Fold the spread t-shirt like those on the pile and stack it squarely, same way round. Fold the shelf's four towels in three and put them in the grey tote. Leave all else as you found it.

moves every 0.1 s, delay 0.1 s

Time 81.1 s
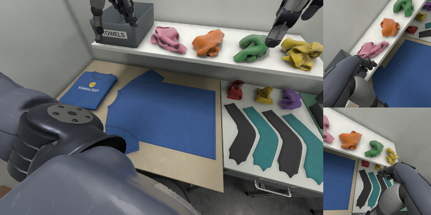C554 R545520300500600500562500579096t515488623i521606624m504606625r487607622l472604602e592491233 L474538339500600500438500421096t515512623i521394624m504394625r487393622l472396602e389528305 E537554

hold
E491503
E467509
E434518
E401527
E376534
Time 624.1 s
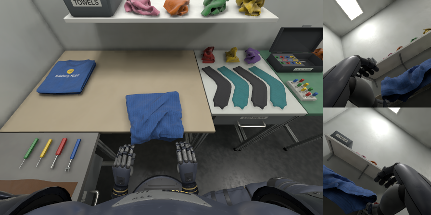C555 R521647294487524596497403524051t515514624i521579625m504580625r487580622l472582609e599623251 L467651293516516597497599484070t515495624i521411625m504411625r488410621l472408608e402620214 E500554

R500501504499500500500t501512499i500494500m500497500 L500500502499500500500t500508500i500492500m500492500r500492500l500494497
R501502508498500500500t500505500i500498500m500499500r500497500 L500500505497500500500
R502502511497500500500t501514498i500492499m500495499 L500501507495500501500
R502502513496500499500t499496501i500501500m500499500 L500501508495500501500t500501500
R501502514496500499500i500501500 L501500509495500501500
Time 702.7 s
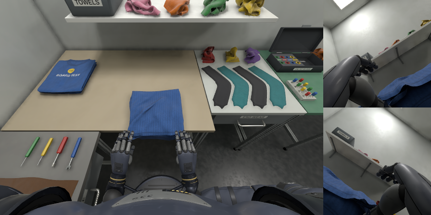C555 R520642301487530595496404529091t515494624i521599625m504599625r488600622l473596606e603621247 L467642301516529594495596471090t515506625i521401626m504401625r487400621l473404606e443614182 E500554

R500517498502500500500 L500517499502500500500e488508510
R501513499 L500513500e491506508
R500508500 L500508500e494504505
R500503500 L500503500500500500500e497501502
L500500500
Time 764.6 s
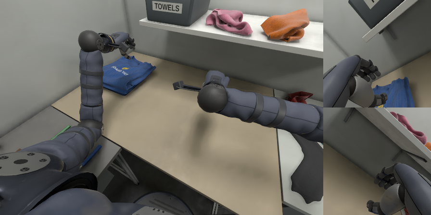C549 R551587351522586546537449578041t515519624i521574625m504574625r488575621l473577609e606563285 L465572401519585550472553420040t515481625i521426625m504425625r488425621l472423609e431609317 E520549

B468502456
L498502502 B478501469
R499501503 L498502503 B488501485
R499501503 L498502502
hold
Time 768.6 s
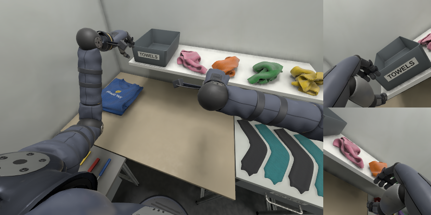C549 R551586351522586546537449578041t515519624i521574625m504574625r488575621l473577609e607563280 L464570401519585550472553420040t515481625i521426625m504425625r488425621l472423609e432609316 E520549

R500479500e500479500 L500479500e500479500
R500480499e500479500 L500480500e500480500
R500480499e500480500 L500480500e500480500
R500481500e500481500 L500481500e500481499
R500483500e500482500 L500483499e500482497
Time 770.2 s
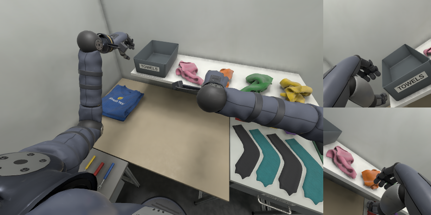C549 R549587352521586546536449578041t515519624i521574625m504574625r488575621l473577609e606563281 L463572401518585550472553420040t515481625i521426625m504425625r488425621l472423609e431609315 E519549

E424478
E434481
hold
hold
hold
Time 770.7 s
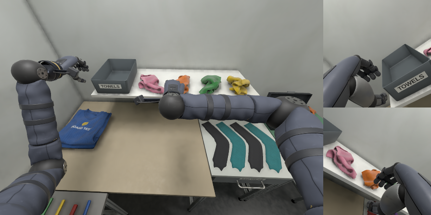C544 R509589360506586550510449586041t515519624i521574625m504574625r488575621l473577609e585565311 L411574379502585553499553415040t515481625i521426625m504425625r488425621l472423609e408610288 E501543

hold
hold
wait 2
B503500500
B513500500
B528500500
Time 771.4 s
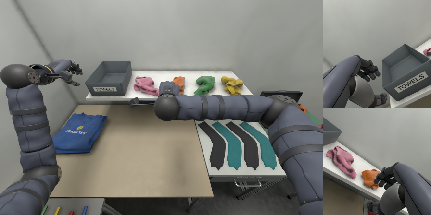C543 R506589360504586551508449586041t515519624i521574625m504574625r488575621l473577609e583565313 L408574377501585553501553415040t515481625i521426625m504425625r488425621l472423609e407611286 E500543

B542500500
B550500500
B552500500
B549500501
B541500501
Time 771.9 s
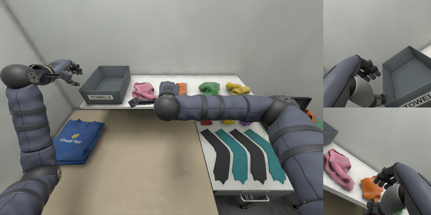C543 R506590360505586550508449586041t515519624i521574625m504574625r488575621l473577609e583565311 L408574377501585553501553415040t515481625i521426625m504425625r488425621l472423609e407611284 E500543

B528500500
B512500500
R501497494
hold
hold
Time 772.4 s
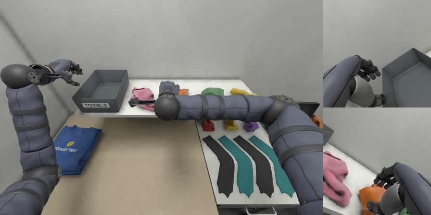C543 R506590360505586550508450586041t515519624i521574625m504574625r488575621l473577609e583565311 L408574377501585553501553415040t515481625i521426625m504425625r488425621l472423609e407610284 E500543

L500500501
hold
hold
hold
hold
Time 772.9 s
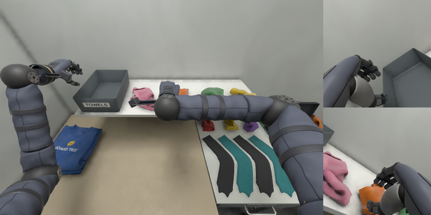C543 R506589360505586550508449586041t515519624i521574625m504574625r488575621l473577609e583565312 L408574377501585553501553415040t515481625i521426625m504425625r488425621l472423609e407610285 E500543

R497499501500499500500 L500499495500501499500
R492499507499498500500 L500500493
R485499514498496500500 L499501490499502498500
R481499518497494500500 L499501486498503496500
R477499520497493500500 L500501481498504496500
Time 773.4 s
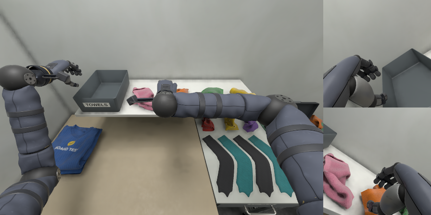C543 R503589363503587549505451587041t515519624i521574625m504574625r488575621l473577609e581565313 L408574374503585553500553415040t515481625i521426625m504425625r488425621l472423609e406611284 E500543

R475499521497492500500 L501500477498504496500
R474499522496492500500e484495504 L501501475497504495500
R475499523496492500500e483493504 L501502476497504494500
R475499523496492500500 L501503476498504494500
R476500523496492500500 L502504476497504493500
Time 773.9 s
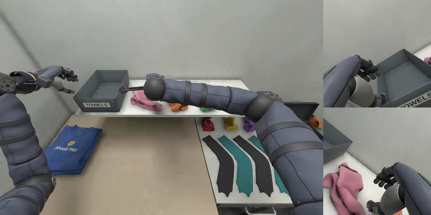C543 R491589374497590543494456590041t515519624i521574625m504574625r488575621l473577609e572563316 L409574364513586549499549413040t515481625i521426625m504425625r488425621l472423609e404614280 E500543

R476501523497493500500 L505506475497504491500
R476504522496494500500 L507510475497503490500
R477506521496494499500 L510515474496503489500
R478507521496494499500 L512518474496503489500e516518485
R480508519496495500500 L513519476496503489500
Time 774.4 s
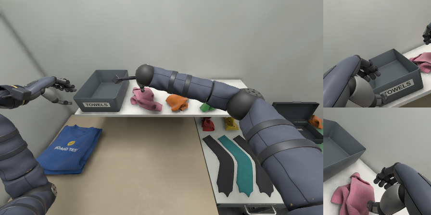C543 R478590386493593535482464592041t515519624i521574625m504574625r488575621l473577609e560562317 L412578350529585543501545411040t515481625i521426625m504425625r488425621l472423609e406620273 E500543

R483508517497496500500e477493499 L513517479497502491500
R488507512498496499500e483491499 L510514483498501494500
R492503508e488492499 L507509489498501496500
R496502503 L504504494
hold
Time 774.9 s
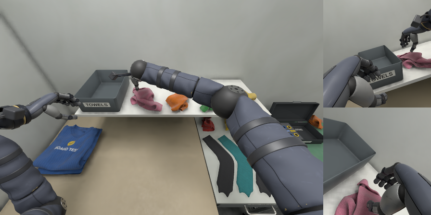C543 R468594395492595529473470592041t515519624i521574625m504574625r488575621l473577609e549559317 L418587338545581537504540408040t515481625i521426625m504425625r488425621l472423609e414628265 E500543

hold
hold
R500500501499501500500t500504500i500497500m500497500r500496500l500496500 L500500500500500499500
R500500502499502500500t500508499i500496500m500498500
R498501502498504500500t500503500i500497500m500497500r500497500
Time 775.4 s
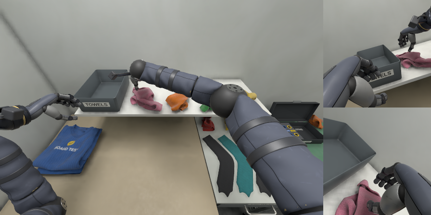C543 R468594395492596528474470592040t515519624i521574625m504574625r488574621l473576609e548558316 L419587338546581537504539408040t515481625i521426625m504425625r488425621l472423609e414628265 E500543

R498503503498506500500t500509498i500495499m500497499
R498505504498507500500t501518496i500490498m500494499
R498507504497508500500t500498500i500501500m500500501
R498509504497508500500m500501501
R498511503497508499500m500503501
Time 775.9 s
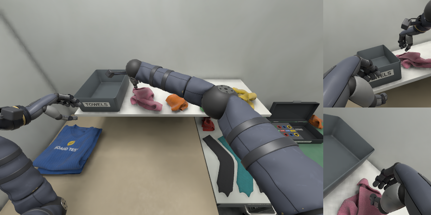C543 R467596397495597525484474595017t516535622i521565624m504568625r488571621l473573609e541559315 L419587338546581537505539408040t515481625i521426625m504425625r488425621l472423609e414628265 E500543

R499513502497508499500
R498513502498508500500
R499514502498507500500
R499516502498506499500
R500519501
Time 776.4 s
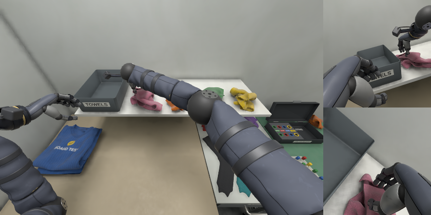C543 R466603398499598520498480598033t515523624i521571625m504571626r488571621l473573609e531561312 L419587338546581537505539408040t515481625i521426625m504425625r488425621l472423609e414628265 E500543

R499519500500501500500
R500515501
R500511500
R501506500t500500501
hold
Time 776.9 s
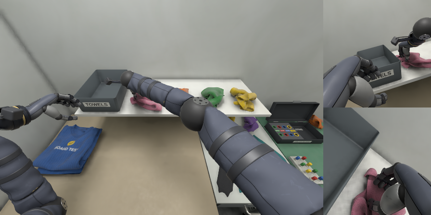C543 R466611399500598519501481598033t516523624i521571625m504571626r488571621l473573609e526565311 L419587338546581537505539408040t515481625i521426625m504425625r488425621l472423609e414628265 E500543

Rt499499501
hold
Rt499504500i500497500m500495499r500496500l500495500
Rt499505500i500496500m500494500
Rr500495500l500495500
Rt500505500i500496500m500495500r500495500l500495500
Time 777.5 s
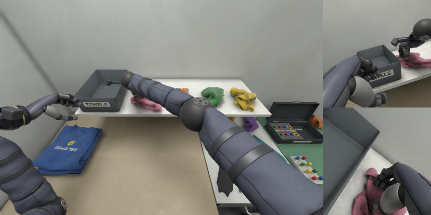C543 R466612399500598519501481598027t515526625i521569625m504568625r488569621l473570609e527565311 L419587338546581537505539408040t515481625i521426625m504425625r488425621l472423609e414628265 E500543

Rt500505500i500496501m500494500l500495500
Ri500496500m500494499r500495500l500495500
Rt499506500i500495500m500494500r500495500l500496500
Rt499506499i500493499m500493499r500495500l500496500
Rt499507499r500495500l500496500
